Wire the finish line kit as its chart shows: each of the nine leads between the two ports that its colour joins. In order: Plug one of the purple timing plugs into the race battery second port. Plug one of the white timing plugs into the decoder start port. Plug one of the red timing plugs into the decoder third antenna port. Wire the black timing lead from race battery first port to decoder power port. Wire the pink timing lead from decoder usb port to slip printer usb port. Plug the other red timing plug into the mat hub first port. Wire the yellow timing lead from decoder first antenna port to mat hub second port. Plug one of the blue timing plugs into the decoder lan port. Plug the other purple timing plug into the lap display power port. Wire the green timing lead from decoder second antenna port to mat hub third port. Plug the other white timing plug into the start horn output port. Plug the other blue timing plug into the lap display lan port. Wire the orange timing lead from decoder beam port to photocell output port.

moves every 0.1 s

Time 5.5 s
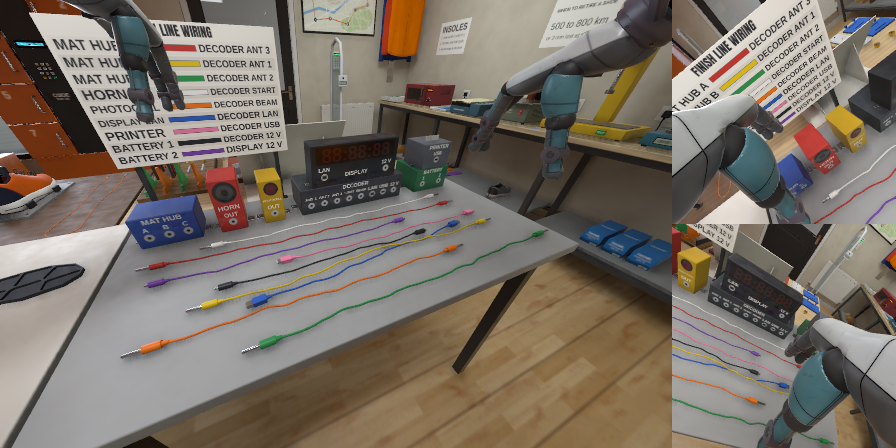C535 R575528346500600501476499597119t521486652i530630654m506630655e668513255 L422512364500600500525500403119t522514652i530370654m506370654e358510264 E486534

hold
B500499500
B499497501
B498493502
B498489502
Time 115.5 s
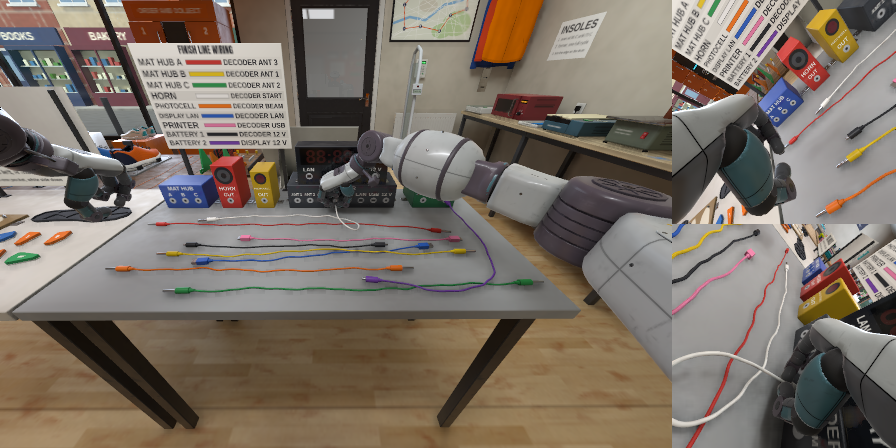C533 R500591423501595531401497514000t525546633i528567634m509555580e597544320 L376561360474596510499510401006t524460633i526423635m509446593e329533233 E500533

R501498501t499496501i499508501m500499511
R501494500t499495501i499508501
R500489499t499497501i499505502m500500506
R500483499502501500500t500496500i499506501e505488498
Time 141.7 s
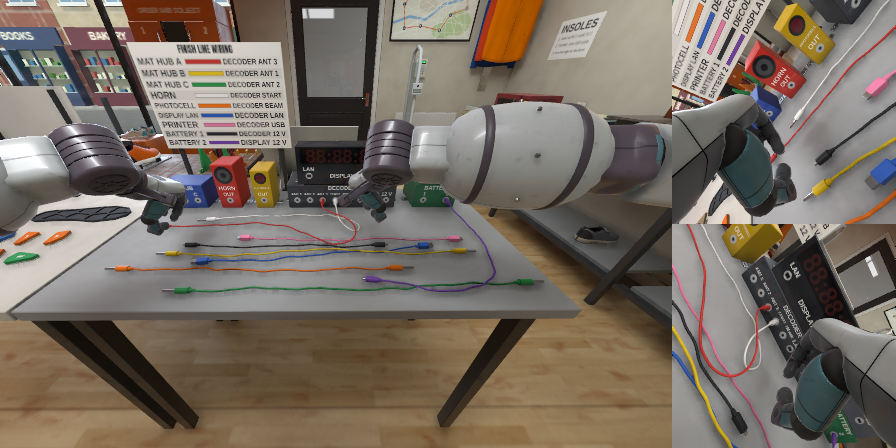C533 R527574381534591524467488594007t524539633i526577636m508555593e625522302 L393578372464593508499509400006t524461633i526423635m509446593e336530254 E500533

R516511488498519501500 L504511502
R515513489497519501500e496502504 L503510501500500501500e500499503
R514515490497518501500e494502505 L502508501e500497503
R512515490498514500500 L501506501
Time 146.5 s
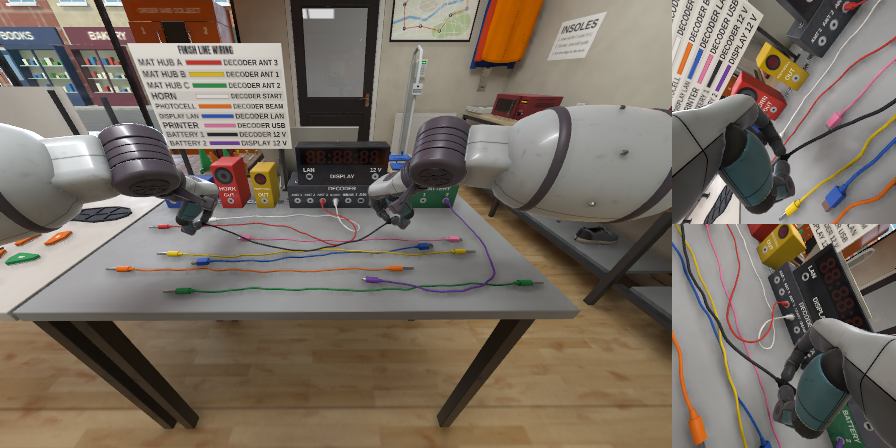C533 R538575374528593525441496581000t524542633i528570636m509556578e641524288 L416576369464592512490509401000t524457633i527428636m509445580e342526265 E500533

R527493518499481501500e521502477 L535492500500509500500
R531494522499481501500 L540494500499509499500
R534495526499481501500 L544496502500510499500
R537500528498482501500 L547500503500510500500
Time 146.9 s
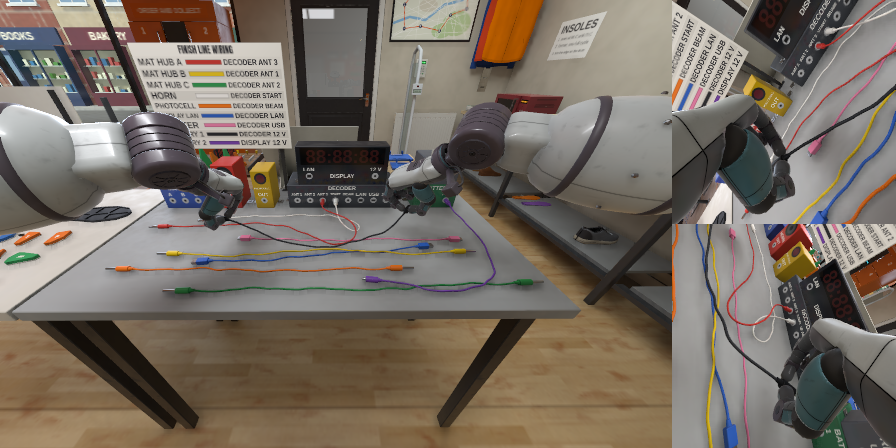C533 R550572383521593530421497561000t524542633i528570636m509556578e648526280 L432573370466593517476509403000t524457633i527428636m509445580e347523273 E500533

R537500531498482501500 L549500505500510500500
R536501533499481501500 L550501507500510500500e523494530
R533504534499481500500 L551503509500510499500e527492531
R530504535499481500500 L552504511500510499500e529495532
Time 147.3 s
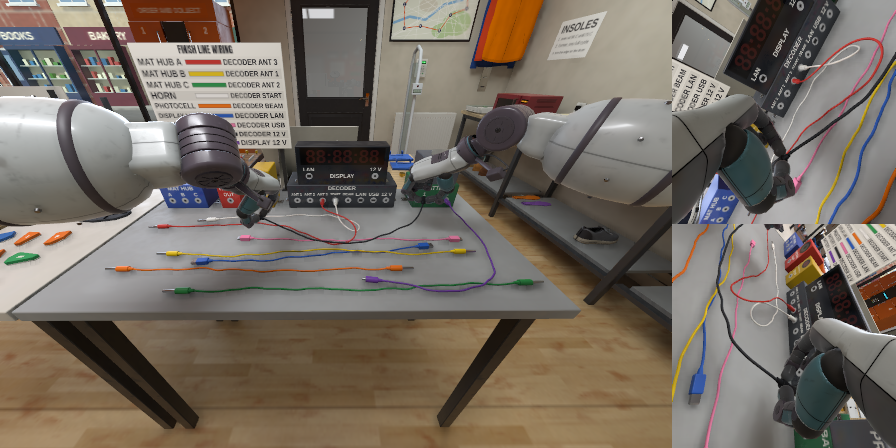C533 R564572396511594533408498538000t524542633i528570636m509556578e648530281 L453573373468592522463509408000t524457633i527428636m509445580e357520286 E500533

R526506536499481500500 L552506513500510499500t501495498i501505498m500500499e530499532
R524506537500482500500 L551507516500509499500t500496498i500504498e531499531
R520507534500484499500 L547508516500509499500t500495498m500499499e530500528
R516507530499487499500 L542509514500508500500i501505497e528503525
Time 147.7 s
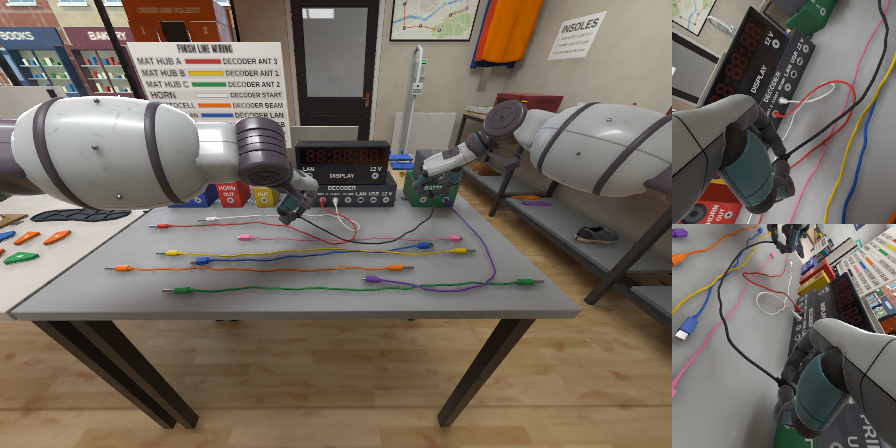C533 R574575411502594533401498512000t524542633i528570636m509556578e640535291 L475576379471593525451508413000t524457633i527428636m509445579e370519299 E500533

R510504524500492499500 L532506512501506499500t501494498i501506497e521503519
R506505516 L521506508501504499500t501493497i501507496
R503502508 L510502504t501492497i501508496
R501499502t501506497i500494496 L503500501t501493497i501507496
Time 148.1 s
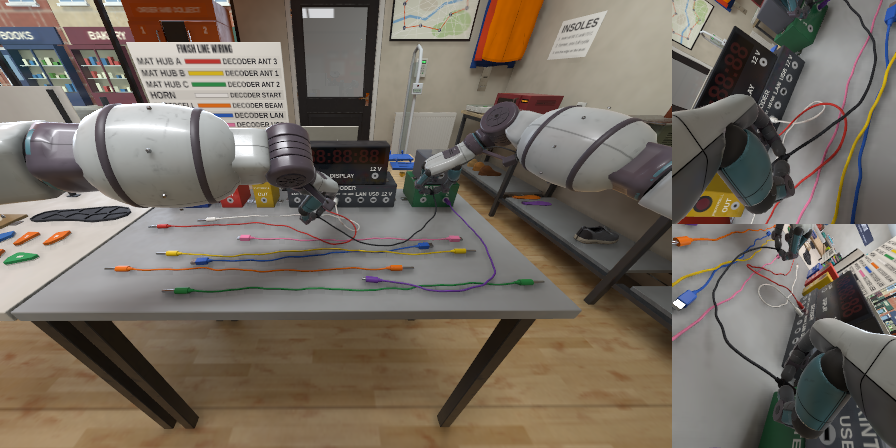C533 R577577418499594533400498505000t524542633i528570636m509556578e634537297 L485578382473592527445509417000t524456633i527428636m509444579e378520305 E500533

Rt502504499i500496498 Lt501496498i501504498
Rm500500501 Lt501497498
hold
Rt501504498 Lt500497499m500500501
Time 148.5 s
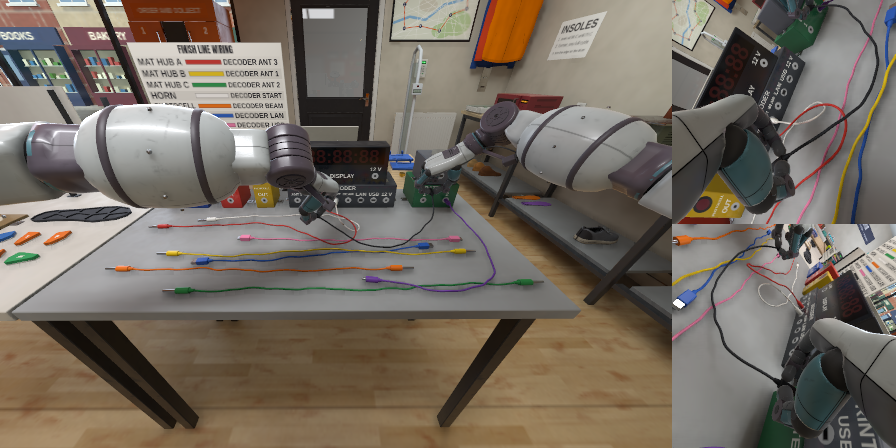C533 R577576419500594533400498505001t525542634i527570636m509556579e634536297 L485578383473592527445509417000t524457633i527428636m509444579e377520305 E500533

hold
hold
R500508500
R500518499501500500500
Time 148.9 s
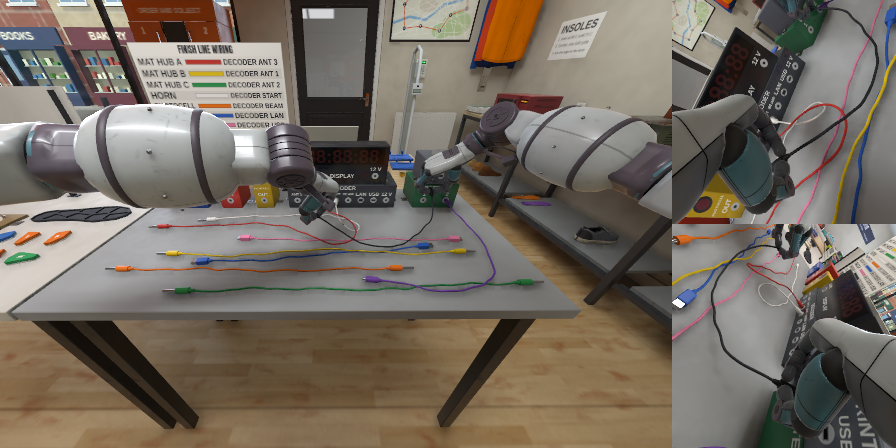C533 R577577419500594533400498505001t525542634i527570636m509556579e634537297 L485578383474592528445509417000t524457633i527428636m509444579e377521305 E500533

R501527500502500500500e505510495
R501528503503500500500
R500523507503499500500
R500515510503499500500
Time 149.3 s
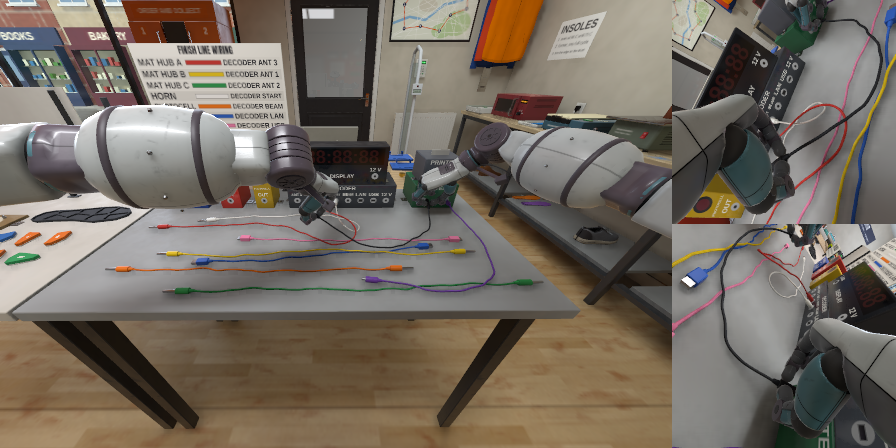C533 R578588420500593536400498505001t525542634i527570636m509556579e634542297 L485578383474592528445509417000t524457633i527428636m509444579e377521305 E500533

R500506508
hold
hold
hold
